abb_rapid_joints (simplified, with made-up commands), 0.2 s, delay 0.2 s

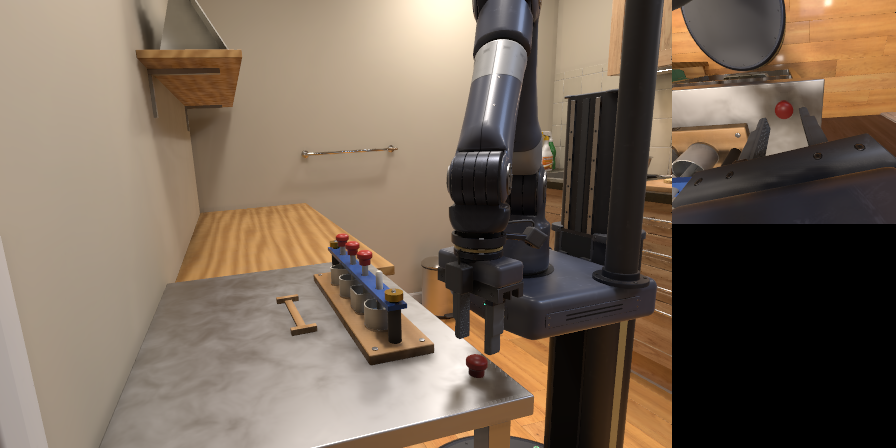R joints -45 31 107 0 42 33, 321 257 58, 0 0 -100, -20 98 0, 45. Torso joints 529. Base. Camera 644 725 342, -26 -95 -20, -96 27 -6
MoveAbsJ [-44.5,31.1,106.8,-0.2,42.1,32.9], v10, fine, tool0;
g_MoveTo 44.6;
Set_torso [529.2];
Set_base [0.0,0.0,0.0];

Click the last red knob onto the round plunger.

MoveAbsJ [-44.5,32.3,107.1,0.1,40.5,32.7], v30, fine, tool0;
Set_base [-0.1,0.2,0.0];
